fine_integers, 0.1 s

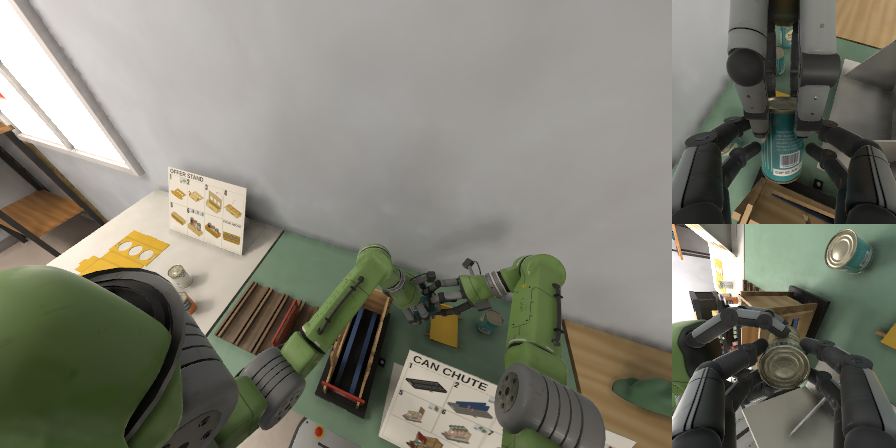R 493 -106 232, -26 72 -65, 22 -61 -76, 34, tips 19 -24 146, 18 25 146, -18 27 146, -18 -26 146. L 482 -82 219, 21 -59 -78, -94 -34 0, 53, tips 18 33 147, 18 -35 147, -18 -35 147, -18 34 147. Base. Camera 108 29 874, 64 26 -73, 37 -93 0
49295,-10584,23153,-22444,-3951,1855,3369,1879,-2436,14636,1842,2532,14615,-1842,2676,14634,-1842,-2617,14601,48167,-8247,21901,21697,-15245,7629,5265,1838,3346,14660,1842,-3519,14660,-1842,-3509,14663,-1842,3446,14682,0,0,0

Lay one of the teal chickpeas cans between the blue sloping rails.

49350,-10596,23223,-22429,-3946,1847,1878,1830,-508,13918,2042,-69,13614,-1642,-27,13635,-1642,-20,13603,48124,-8262,21903,21696,-15239,7635,5009,1838,2939,14659,1842,-3186,14621,-1842,-3167,14623,-1842,2732,14636,13,-2,0
